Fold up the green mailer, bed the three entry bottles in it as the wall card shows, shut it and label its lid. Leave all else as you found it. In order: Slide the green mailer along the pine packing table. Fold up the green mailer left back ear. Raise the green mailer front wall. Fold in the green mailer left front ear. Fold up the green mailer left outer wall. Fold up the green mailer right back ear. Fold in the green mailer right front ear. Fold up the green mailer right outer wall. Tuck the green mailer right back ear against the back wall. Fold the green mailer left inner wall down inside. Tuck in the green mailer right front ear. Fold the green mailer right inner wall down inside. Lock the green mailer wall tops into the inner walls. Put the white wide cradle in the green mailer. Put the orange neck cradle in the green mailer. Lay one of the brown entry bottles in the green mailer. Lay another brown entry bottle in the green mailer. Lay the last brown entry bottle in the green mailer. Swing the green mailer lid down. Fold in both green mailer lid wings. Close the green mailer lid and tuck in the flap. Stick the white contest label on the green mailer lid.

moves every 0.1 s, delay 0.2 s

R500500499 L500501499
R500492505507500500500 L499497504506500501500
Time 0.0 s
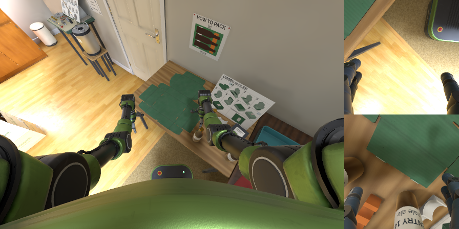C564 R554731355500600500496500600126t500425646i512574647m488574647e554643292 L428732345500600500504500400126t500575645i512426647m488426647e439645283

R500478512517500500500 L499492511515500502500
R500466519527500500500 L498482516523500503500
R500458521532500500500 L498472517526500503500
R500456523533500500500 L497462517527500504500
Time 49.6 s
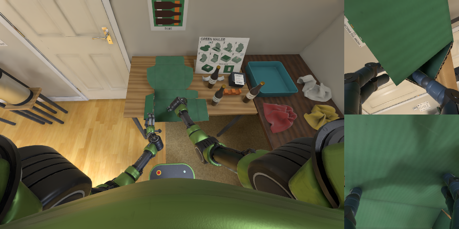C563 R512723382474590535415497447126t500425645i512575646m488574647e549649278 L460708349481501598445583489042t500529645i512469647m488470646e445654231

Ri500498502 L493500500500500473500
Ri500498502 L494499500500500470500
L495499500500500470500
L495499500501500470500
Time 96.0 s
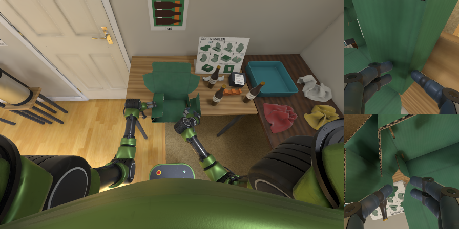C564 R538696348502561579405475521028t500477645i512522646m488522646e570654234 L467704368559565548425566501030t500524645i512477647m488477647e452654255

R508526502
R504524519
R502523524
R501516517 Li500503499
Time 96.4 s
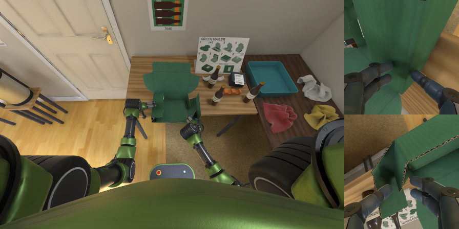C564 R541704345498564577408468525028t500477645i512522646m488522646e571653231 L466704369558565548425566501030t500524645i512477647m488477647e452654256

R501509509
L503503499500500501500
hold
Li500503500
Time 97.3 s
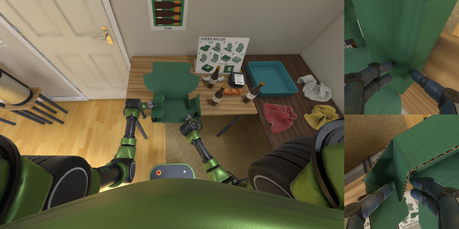C564 R541708349498564577408468525022t500480645i512519646m488519647e568654235 L467704368558566548425566501030t500524645i512477646m488477647e452654255

Rt500504500i500496500m500495500
Rt500504500i500496500m500495500
Rt500504500i500496500m500495500
Rt500504500i500496500m500495500
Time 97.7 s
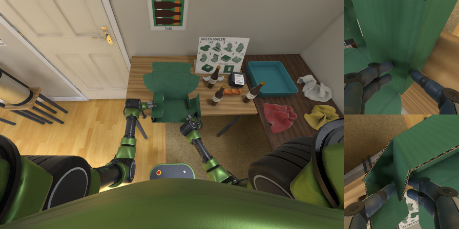C564 R541708349498564577408468525014t500484645i512515646m488514647e568654235 L467704369558566548425566501030t500524645i512477646m488477647e452654255

Rt500504500i500496500m500495500 Li500503501
Rt500504500i500496500m500495500
Rt500504500i500495500m500495500
Rt500504500i500495500m500499500
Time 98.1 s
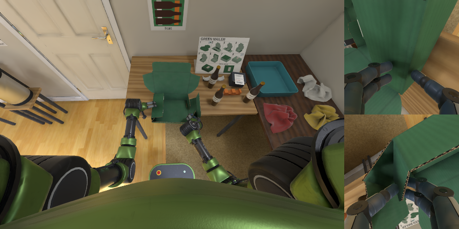C564 R541708349499564577408468525003t500489645i512510646m488508647e568654235 L467704369558566548425566501030t500524645i512477647m488477647e452654255

Rt500499500i500495500
Rt500506497i500496498m500493497
Rt500518490i500487493m500483492
Rt500528483i500479488m500476487 Li500503499
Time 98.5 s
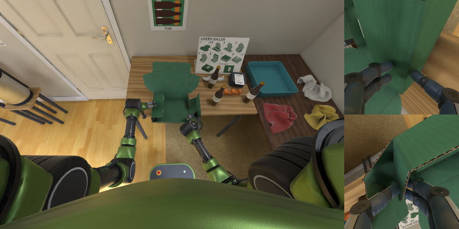C564 R541708349499564577408468525000t500490645i512507647m488506647e568654235 L467704368558566548425566501030t500524645i512477647m488477647e452654255

Rt500530481i500477487m500475486
Rt500528482m500475485
hold
L502503498
Ri500477487
R501500500
hold
Li500502500
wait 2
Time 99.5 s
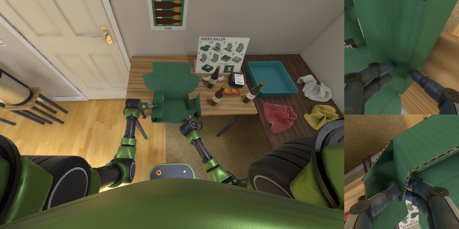C564 R541708349499564577408468525000t500492644i512506646m488505647e568654235 L467704368558566548425566501030t500524645i512477647m488477647e452654255

R498502506493492498500
R494503512486484496500
R491504518481478494500
R490506519479477494500
R490507519477477495500
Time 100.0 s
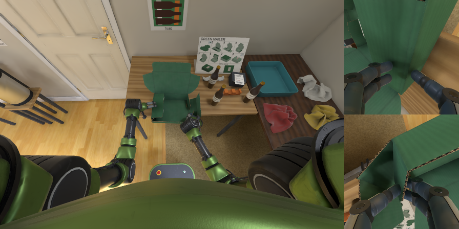C564 R538708352491573568405474515000t500492644i512506646m488505646e566654239 L467704368558566548425566501030t500524645i512477647m488477647e452654255

R491508517477479497500
R494506512483485498500
Li500502499
hold
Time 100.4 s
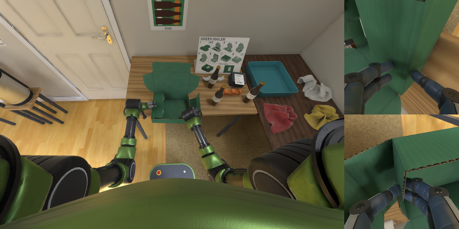C564 R535711357481588543402481496000t500492644i512506646m488505646e561655250 L467705368558566548425566501029t500524645i512477647m488477647e452654255

hold
hold
hold
L504503500497502511500
L506504500494504522500i500501500
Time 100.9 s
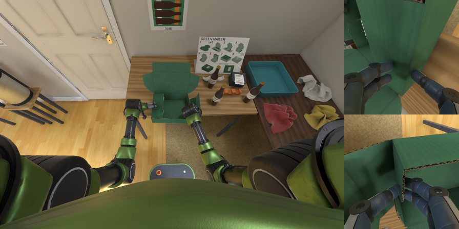C564 R535711357481589542402481495000t500492644i512506646m488505646e560655252 L467705368558566548425566501029t500524645i512478646m488477647e452654255

L508507501490507530500
L508511502488507531500
L507518502485508526500
L505524502483508521500
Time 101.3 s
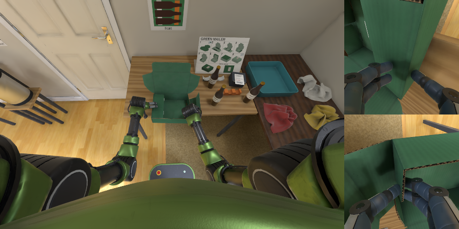C564 R535711358481589542402481495000t500492644i512506646m488505646e560655252 L468706368544580540412547501030t500524645i512477646m488477647e454653261

Rt500527484m500474485 L502528502483508516500
L501530502485507514500i500504500
L502529501489503519500
L503526500494499524500m500501500
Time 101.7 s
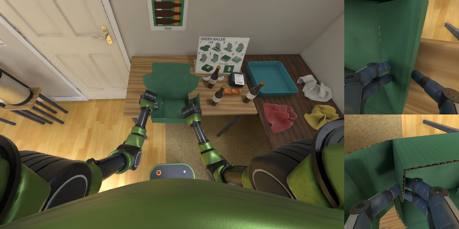C564 R534711357481589542402481495000t500492644i512506646m488505646e560655252 L468713369526594521403526503031t500524645i512475646m488477647e458649274

L503517499498498521500i500505500
hold
hold
hold
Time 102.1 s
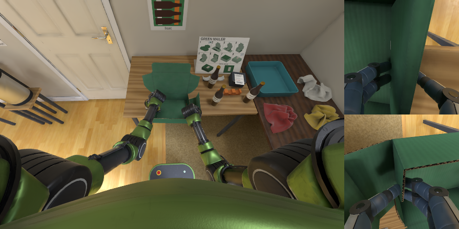C564 R534711357481589542402481495000t500492644i512506646m488506646e560655252 L468721368503599514400503502030t500524645i512476647m488476647e464646280

L500502500i500504499m500501499
hold
Lt500495500i500503499m500501500
Li500501500m500499500
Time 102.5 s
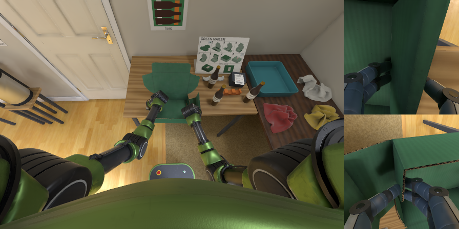C564 R534711357481589542402481495000t500492644i512506646m488505646e560655252 L469721368502599514400502502030t500524645i512477647m488477646e464646280

Lt500495500
Lt500490496i500511497m500509498
Lt500478490i500521493m500520494
Lt500470483i500529488m500527489
L500501500500500497500i500527489m500524490
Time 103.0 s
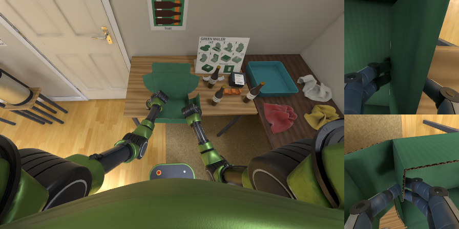C564 R534711357481589542402481495000t500492644i512506646m488505646e560655252 L469721368502599514400502502024t500520645i512478646m488479646e464646280

L499500500500501492500t500470484i500526489m500523490
L498499500500502487500i500521492m500519493
Rm500472483 L497499500501503483500t500480490
L496499500501503482500m500515494
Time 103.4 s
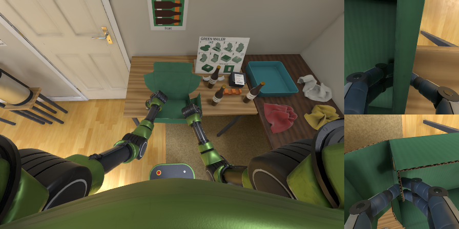C564 R535711357481589542402481495000t500492644i512504645m488506647e560655251 L468722368509599513400509502003t500509640i512489643m488489643e462646279

L495500499500503482500i500518492m500517492
L496500500500502485500i500520491m500519491
hold
L500500499500500499500
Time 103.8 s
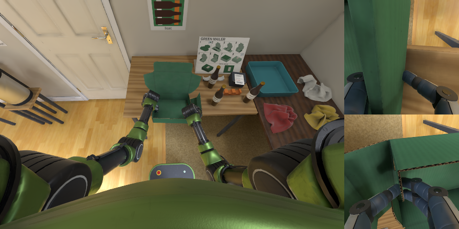C564 R535711357481589542402481495000t500492644i512505645m488506647e560655252 L467721368527595513404527505003t500508640i512488644m488488644e458648276

L502500499500499508500
L503500499500498513500
L504500500501498517500t500482491m500520490
L504501499501498515500
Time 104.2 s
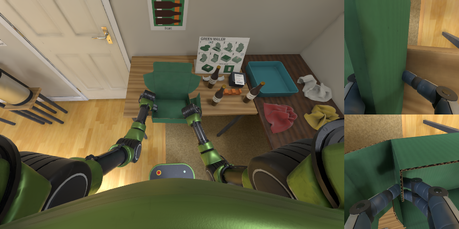C564 R535711357481589542402481495000t500492644i512505646m488506646e560655252 L466721368525596513403525505002t500508640i512488645m488488644e458648277

hold
L502501500500499504500
L501500500
hold
